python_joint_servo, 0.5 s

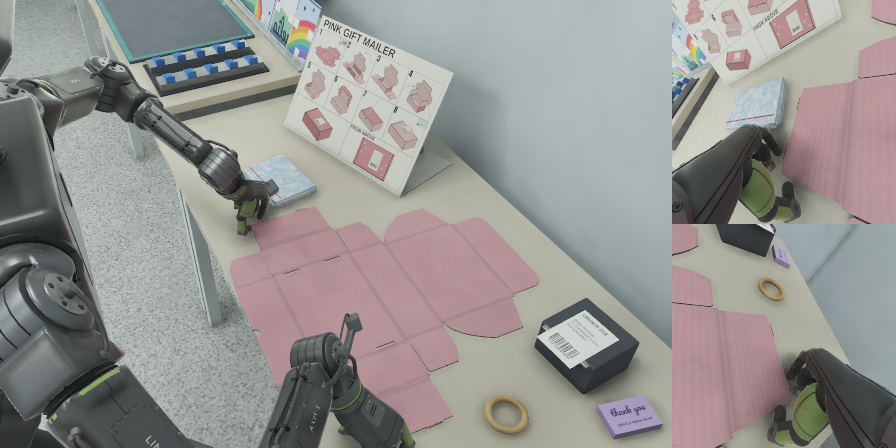R joints 34 53 -61 112 25 -88 101, 420 -292 798, -8 9 -99, 68 -72 -12, 24, tips 16 20 106, 17 74 107, 6 43 74, -10 40 66, -21 39 60. L joints 59 55 -92 110 34 -80 111, 426 283 799, -10 -9 -99, -72 -68 14, 25, tips 16 -19 106, 17 -74 107, 6 -44 74, -10 -40 66, -21 -39 59. Torso joints 455. Base. Camera 149 -746 1733, 32 68 -66, 90 -43 -1
right.servo_j([0.591, 0.931, -1.071, 1.948, 0.431, -1.543, 1.757])
right.gripper.move(0.024)
right.move_thumb(0.016, 0.020, 0.106)
right.move_index(0.017, 0.074, 0.107)
right.move_middle(0.006, 0.043, 0.074)
right.move_ring(-0.010, 0.040, 0.066)
right.move_little(-0.021, 0.039, 0.060)
left.servo_j([1.026, 0.965, -1.605, 1.925, 0.596, -1.400, 1.933])
left.gripper.move(0.025)
left.move_thumb(0.016, -0.019, 0.106)
left.move_index(0.017, -0.074, 0.107)
left.move_middle(0.006, -0.044, 0.074)
left.move_ring(-0.010, -0.040, 0.066)
left.move_little(-0.021, -0.039, 0.059)
torso.move(0.455)
base.move(0.000, 0.000, 0.000)

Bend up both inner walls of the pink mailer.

right.servo_j([0.596, 0.908, -1.075, 1.938, 0.433, -1.553, 1.751])
right.move_index(0.016, 0.075, 0.108)
left.servo_j([1.023, 0.942, -1.600, 1.921, 0.602, -1.410, 1.941])
left.move_thumb(0.017, -0.019, 0.106)
left.move_index(0.017, -0.075, 0.109)
